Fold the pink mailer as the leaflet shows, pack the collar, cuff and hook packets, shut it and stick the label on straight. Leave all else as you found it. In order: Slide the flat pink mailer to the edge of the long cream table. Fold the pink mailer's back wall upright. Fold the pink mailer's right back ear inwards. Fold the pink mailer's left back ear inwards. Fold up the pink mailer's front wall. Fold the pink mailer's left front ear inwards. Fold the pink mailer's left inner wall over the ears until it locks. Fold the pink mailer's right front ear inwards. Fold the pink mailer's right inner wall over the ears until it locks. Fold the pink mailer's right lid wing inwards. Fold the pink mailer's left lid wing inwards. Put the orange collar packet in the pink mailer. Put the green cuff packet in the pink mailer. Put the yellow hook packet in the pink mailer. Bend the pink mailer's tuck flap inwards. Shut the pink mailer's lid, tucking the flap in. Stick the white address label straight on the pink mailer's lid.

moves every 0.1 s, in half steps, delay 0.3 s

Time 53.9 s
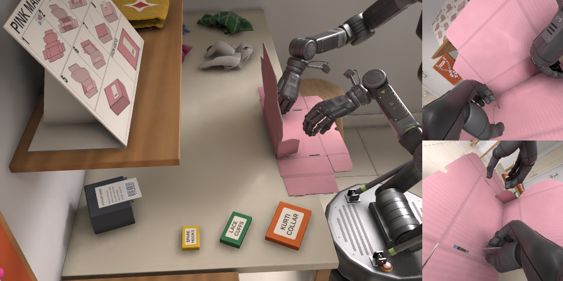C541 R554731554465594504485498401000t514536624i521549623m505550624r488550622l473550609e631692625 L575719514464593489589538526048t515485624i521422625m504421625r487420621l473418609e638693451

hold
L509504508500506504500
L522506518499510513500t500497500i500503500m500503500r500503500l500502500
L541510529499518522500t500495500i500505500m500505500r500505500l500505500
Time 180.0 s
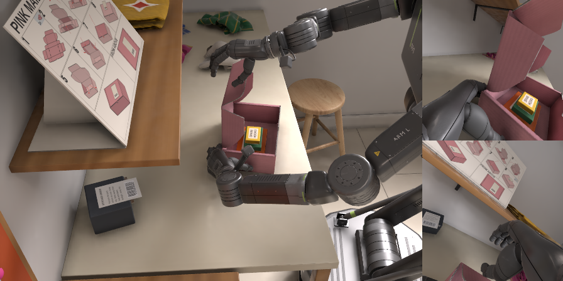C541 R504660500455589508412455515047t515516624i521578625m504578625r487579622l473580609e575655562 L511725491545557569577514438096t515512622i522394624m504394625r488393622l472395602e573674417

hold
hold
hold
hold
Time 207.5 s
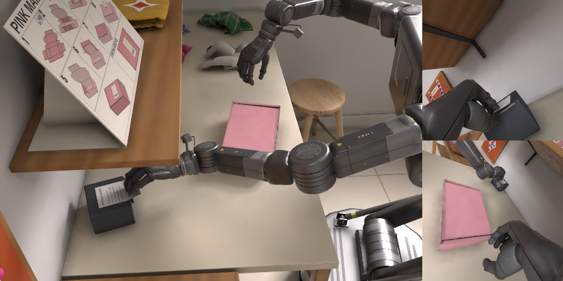C541 R532700558500600500423500436029t515525624i521569625m504569625r487570622l473572609e607665626 L440714453427564475561577520001t515464625i521448626m504447626r488448621l473444609e553676430

L503490499t501491497r500503499
L503482499i499505498l500501500
L504470500i499506498m500502500r501503498
L508458502m500502499r501502499
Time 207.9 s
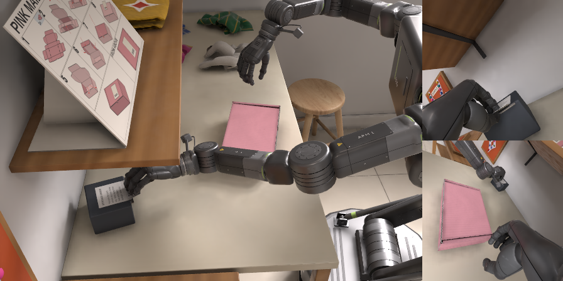C541 R532700558500600500423500436029t515525624i521569625m504569625r487570622l473572609e607665626 L440714453427564475561577520000t515463624i521449625m504447625r487451622l473450609e553676430

L514436504e498464476
L517424503t501494499r500499500e498458471
L517430503e499464474
L512450503e502478480
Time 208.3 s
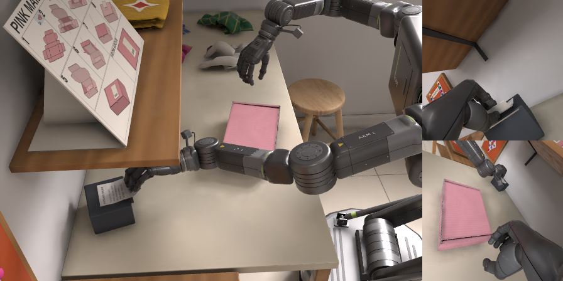C541 R531700558500600500423500436029t515525624i521569625m504569625r487570622l473572609e607665626 L440709454427564475561577520000t515461623i521450626m504448625r488454621l473451609e553674427

L507472500e500488493
hold
hold
L503498499
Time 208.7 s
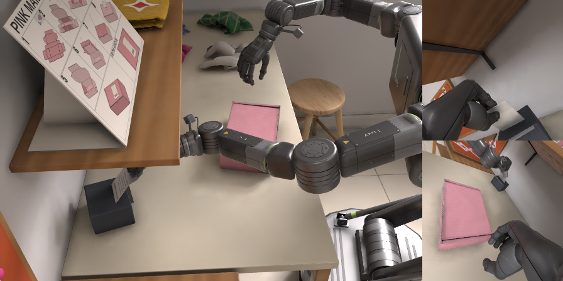C541 R532700558500600500423500436029t515525624i521569625m504569625r487570622l473572609e607665626 L443696455427564475561577520000t515461624i521450625m504448625r488453621l473451609e553667422

hold
L512496507
L531496518501504503500
L555496537500510504500
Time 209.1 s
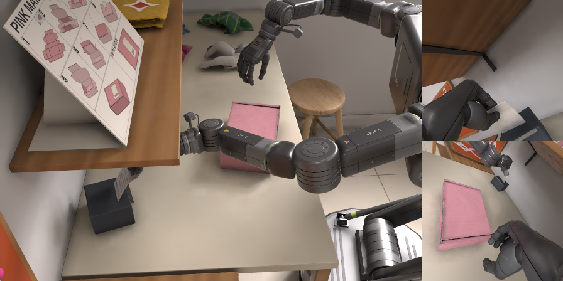C541 R531700558500600500423500436029t515525624i521569625m504569625r487570622l473572609e607664625 L443695454427564475561577520000t515461624i521450625m504448625r488453621l473451609e553666421

L578496553500514504500
L592494565500516504500e509500473
L598494571500516504500e507498481
L599494572499516506500e504502489
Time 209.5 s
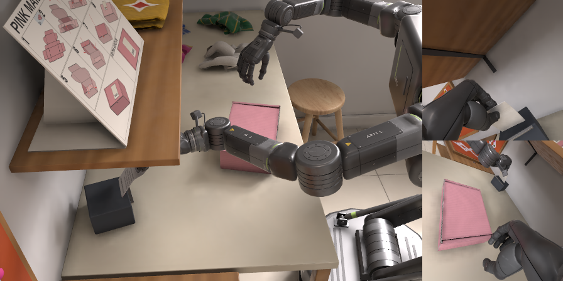C541 R531700558500600500423500436029t515525624i521569625m504569625r487570622l473572609e607664625 L449695458426563477560578519000t515461624i521450625m504448625r488453621l473451609e554667418

L598494571499516506500e503506495
L599496569499516506500e501510503
L598496571500516504500m501503498e498510508
L598500571500516504500e495512516
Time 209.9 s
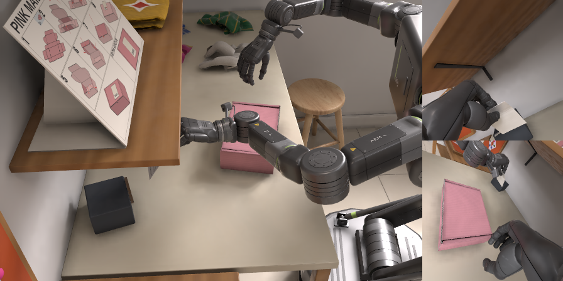C541 R532700558500600500423500436029t515525624i521569625m504569625r487570622l473572609e607664625 L467694472422560485559580512000t515461624i521450625m504448625r488453621l473451609e556667414

L598502571500518504500e495514520
L597504568499516506500e495518529
L599504569499516506500e492520537
L599506569500516504500e491524543
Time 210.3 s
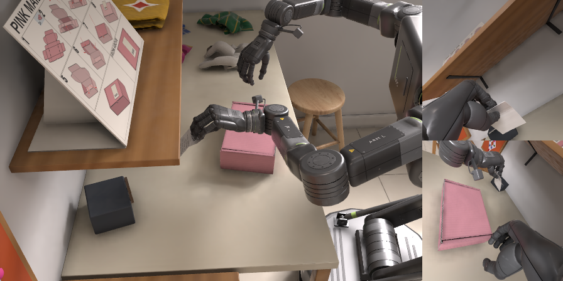C541 R532700558500600500423500436029t515525624i521569625m504569625r487570622l473572609e607665625 L486693487418557494557582505000t515461624i521450625m504449625r488453621l473451609e556669415

L595506567501516505500e491524548
L596506570501518505500e493526556
L596506570500518504500
L591510562500516504500e508550553
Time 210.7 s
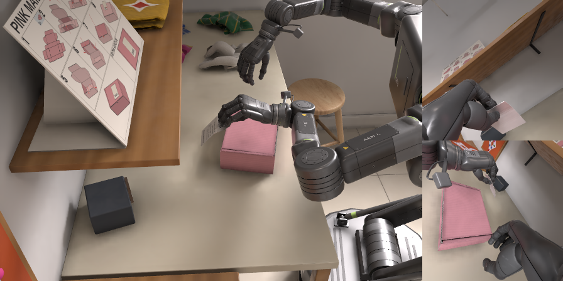C541 R532700558500600500423500436029t515525624i521569625m504569625r487570622l473572609e607665625 L505694501416554503554584498000t515461624i521450625m504449624r488453621l473451609e555673422

L577520547500512504500e522570538
L557532529501508503500e530578520
L540544512e534574506
L526550499e534566494
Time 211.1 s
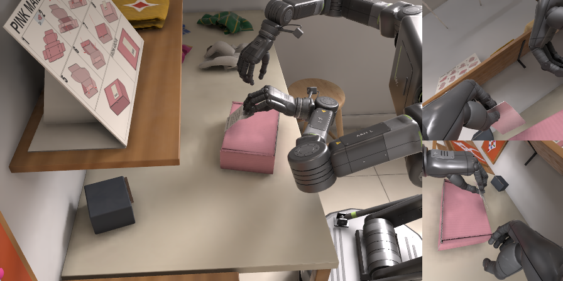C541 R532700558500600500423500436029t515525624i521569625m504569625r487570622l473572609e607665625 L524696515415551513550586492000t515461624i521450625m504449624r488453621l473451609e554680433

L519546495e535558488
L516540493e532548489
L512528495e527536490
L509518496e517522494
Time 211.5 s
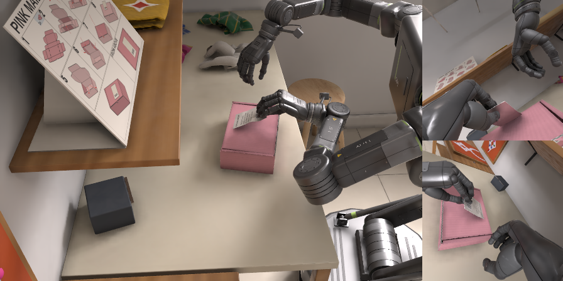C541 R532700558500600500423500436029t515525624i521569625m504569625r487570622l473572609e607665625 L533704520415550516549587491000t515461624i521450625m504449624r488453621l473451609e560694435

hold
hold
Lt501492497m500502499
hold
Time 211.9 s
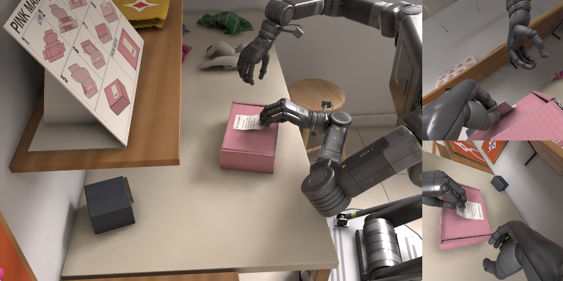C541 R532700558500600500423500436029t515525624i521569625m504569625r487570622l473572609e607665625 L535711519415550516549587491000t515461624i521450625m504449624r488453621l473451609e566702433

hold
hold
hold
L502496497
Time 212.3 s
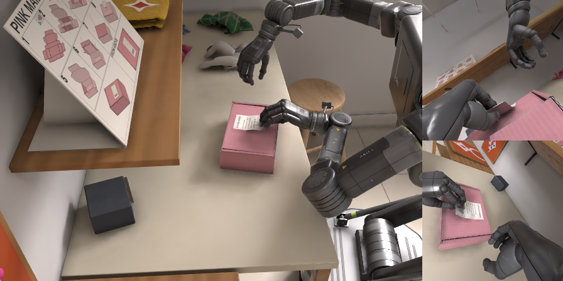C541 R531700558500600500423500436029t515525624i521569625m504569625r487570622l473572609e607665625 L536711519415550516549587491000t515461624i521450625m504449624r488453621l473451609e566702433

hold
hold
hold
R494502478500494500500 Le505508499
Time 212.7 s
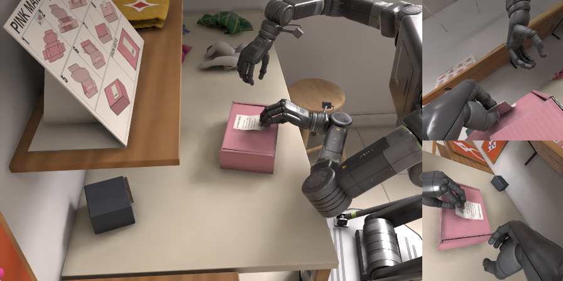C541 R531700558500600500423500436029t515525624i521569625m504569625r487570622l473572609e607665625 L536711519415550516549587491000t515461624i521450625m504449624r488453621l473451609e566702433

R487506455500486500500
R477514424500474500500 Le513516498
R468520405500468500500 L501498498502498501500
R463524393500464500500 L503500499e512514503
R464524395502464501500 Le507506504
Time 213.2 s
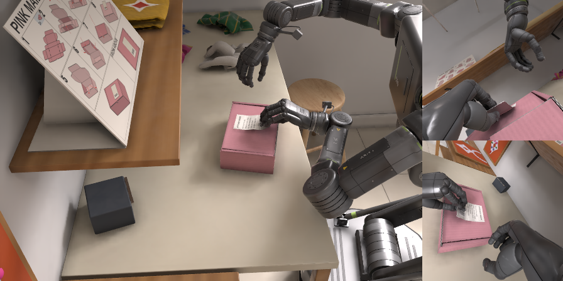C541 R530701555500600500426500433029t515525624i521569625m504569625r487570622l473572609e604665623 L536711519415550516549587490000t515461624i521450625m504449624r488453621l473451609e566703433

R467522402501466503500
R474524410499470502500
R483528442499480502500 L503498499
R492532470500490500500
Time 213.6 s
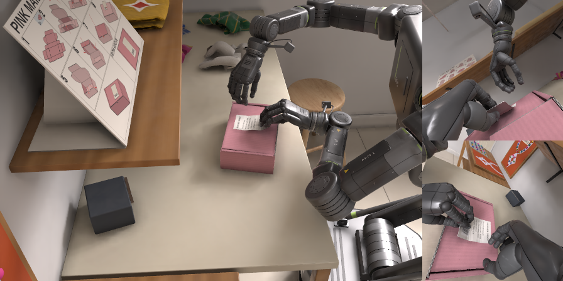C541 R523705535501600500443501418029t515525624i521569625m504569625r487570622l473572609e589669610 L536711519415550515549587492000t515461624i521450625m504449624r488453621l473451609e568705433

R498528492
R501518498 Lt502495499i500503499
R502508501 Lt500498500i500501500m500501500
R503506502 Lt500501500i500499500m500499500l500499500
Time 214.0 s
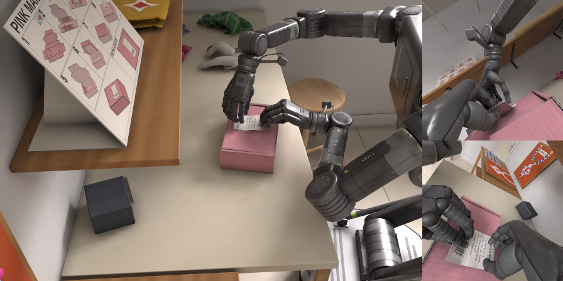C541 R519712523500600500457500410029t515525624i521569625m504569625r487570622l473572609e581672600 L536711519415550515549587492000t515461624i521450625m504449624r488453621l473451609e569705433

Lm500498500r500498500l500498500
Rm500501501 L500496500t500502500i500496501m500497500r500497500l500497500
Lt500502500i500495501m500497500r500496500l500497500
Rt500499501m500502501 Lt500505499i500490501m500493500r500492500l499493500
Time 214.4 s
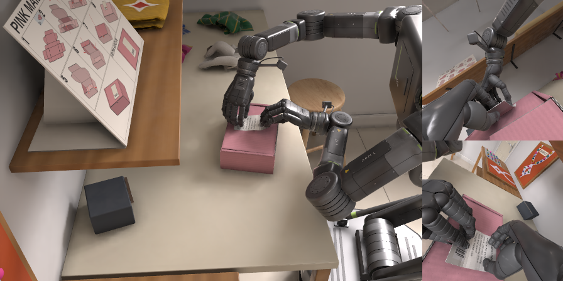C541 R519713522500600500457500410029t515525624i521569625m504568625r487570622l473572609e581674599 L536711519415550515549587492000t515462624i521450626m504449625r488453621l473451609e569705433

Lt500510500i500486501m500491501r500487501l500489500
Lt500511500i500487501m500492501
Lt500509500i500492499m500495501r500492501l500493500
Rm500502501 Lt500506499i500498499l500495500
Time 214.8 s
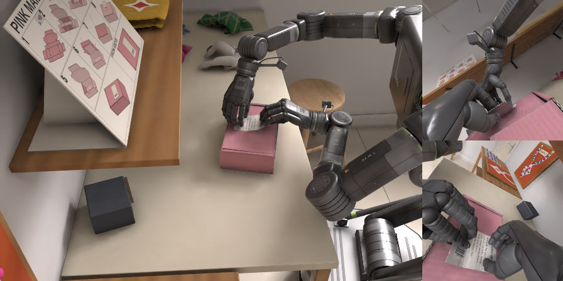C541 R519713522500600500457500410029t515525624i521569625m504568625r487570622l473572609e581674599 L536711519415550515549587492004t515465624i521448626m504445624r488448621l473447609e568705433

Lt500505500
Rt499498500m500503501 L505500499
hold
L505500499498500499500
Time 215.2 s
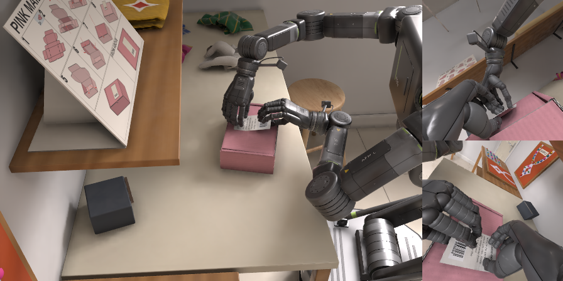C541 R519713522500600500457500410029t515525625i521569625m504569625r487570622l473572609e581673599 L535710519414549515549587492022t515473624i521436626m504437625r488437622l473436609e568705433

hold
L503498499t499504501
hold
Rt499497500 Lt499503502
Rm500504502
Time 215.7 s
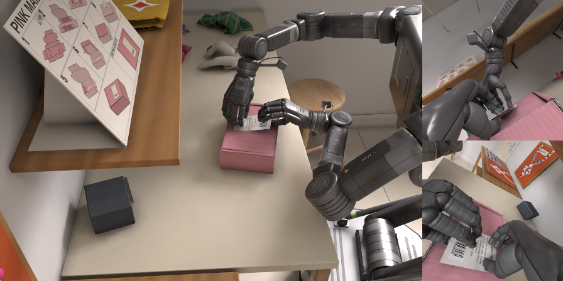C541 R519713522500600500457500410029t515525624i521569625m504569625r487570622l473572609e581674599 L536710519415550515549587491022t515474623i521436626m504437625r488436622l473434609e568705433

hold
hold
hold
L501498498
